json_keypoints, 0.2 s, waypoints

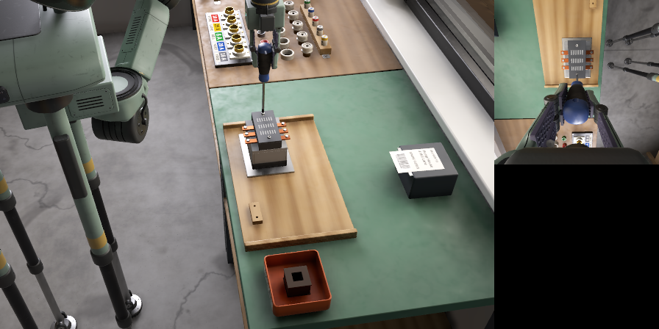R 586 -12 274, 0 0 -100, -98 17 0, 31. Base. Camera 219 -1094 1012, 20 69 -69, 96 -30 -1
{"arm": {"points": [586.1, -11.8, 394.3, 611.1, -16.4, 274.3, 561.2, -7.6, 274.3]}, "base": [0.0, 0.0, 0.000]}

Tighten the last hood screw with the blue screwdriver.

{"arm": {"points": [588.1, -12.4, 390.3, 603.9, -26.1, 270.3, 572.2, 0.9, 270.3]}, "base": [-0.3, 0.0, 0.000]}
